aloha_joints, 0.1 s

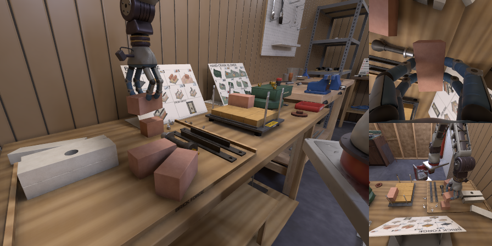R joints 22 36 94 0 50 -8, 814 -221 993, 1 0 -100, 97 -24 1, 50, tips 18 -34 146, 18 32 146, -18 32 146, -18 -34 146. Torso joints 457. Base. Camera 501 288 1096, 30 -89 -34, -95 -32 -1
[0.381, 0.630, 1.640, 0.004, 0.865, -0.142, 0.40, 0.018, -0.034, 0.146, 0.018, 0.032, 0.146, -0.018, 0.032, 0.146, -0.018, -0.034, 0.146, 0.457, 0.000, 0.000, 0.000]

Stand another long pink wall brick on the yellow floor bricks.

[0.455, 0.587, 1.682, 0.008, 0.866, -0.376, 0.28, 0.018, -0.007, 0.137, 0.018, -0.008, 0.129, -0.018, -0.008, 0.130, -0.018, 0.008, 0.130, 0.457, 0.000, 0.000, 0.000]
